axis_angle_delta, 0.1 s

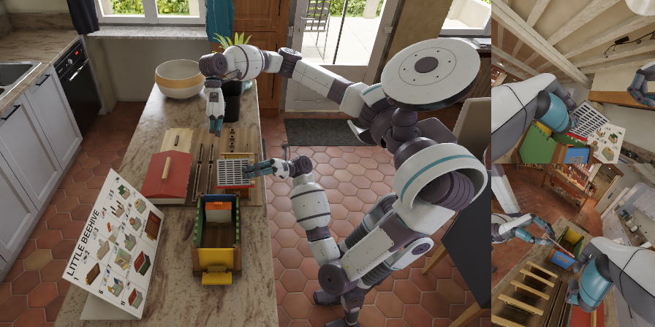R 664 -249 1257, 0 -1 -100, 17 99 -1, 9, tips 24 37 133, 26 79 135, 9 54 93. L 572 -85 1184, 99 5 -13, -6 -69 -72, 0, tips 22 -45 153, 30 -64 154, 6 -64 154. Base. Camera 712 767 1986, -12 -74 -66, -99 14 2

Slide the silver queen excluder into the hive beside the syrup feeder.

right position: 0.0 0.0 0.0; thumb: 0.0 0.0 0.0; index: 0.0 0.0 0.0; middle: 0.0 0.0 0.0
left position: 0.4 0.5 0.5; rotation: 0.99 -0.17 0.00 9.9; gripper: 0.0; thumb: 0.0 -1.0 -0.3; index: 0.0 0.8 -0.3; middle: 0.0 0.4 -0.2
base: 0.0 0.0 0.0
